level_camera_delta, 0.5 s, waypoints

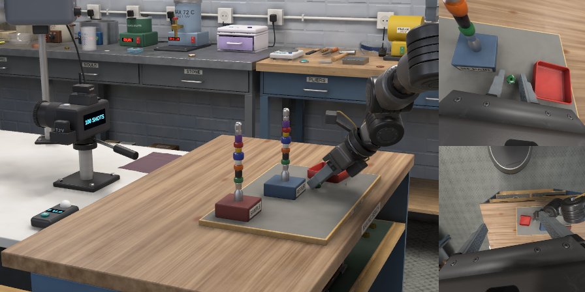R 462 130 1627, 0 100 0, -25 0 -97, 110. L 214 488 1547, -59 71 39, 55 0 83, 31. Camera 517, 0 25 97, 100 1 0

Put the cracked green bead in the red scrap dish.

R500500500 L500500500500500500478
